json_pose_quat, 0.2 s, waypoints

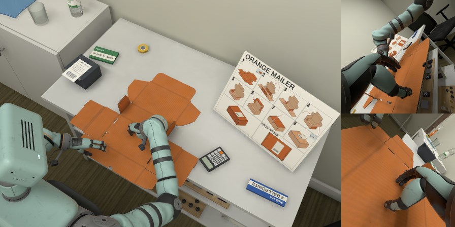R 525 -23 765, 0 0 -100, 16 99 0, 51, tips 12 7 104, 17 71 105, 3 71 105. L 375 65 797, 30 -37 -88, -54 70 -47, 54, tips 13 -6 104, 18 -72 105, 4 -72 105. Base. Camera 8 -496 1989, 47 29 -84, 52 -85 0
{"right": {"position": [0.525, -0.023, 0.765], "rotation": [0.001, 0.082, 0.997, 0.001], "gripper": 0.051, "thumb": [0.012, 0.007, 0.104], "index": [0.017, 0.071, 0.105], "middle": [0.003, 0.071, 0.105]}, "left": {"position": [0.375, 0.065, 0.797], "rotation": [0.083, -0.316, 0.917, -0.229], "gripper": 0.054, "thumb": [0.013, -0.006, 0.104], "index": [0.018, -0.072, 0.105], "middle": [0.004, -0.072, 0.105]}, "base": [0.000, 0.000, 0.000]}

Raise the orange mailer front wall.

{"right": {"position": [0.524, -0.024, 0.756], "rotation": [0.000, 0.081, 0.997, -0.001], "gripper": 0.050, "thumb": [0.013, 0.009, 0.104], "index": [0.017, 0.071, 0.106], "middle": [0.004, 0.071, 0.105]}, "left": {"position": [0.356, 0.069, 0.776], "rotation": [0.110, -0.358, 0.887, -0.271], "thumb": [0.012, -0.006, 0.104]}}
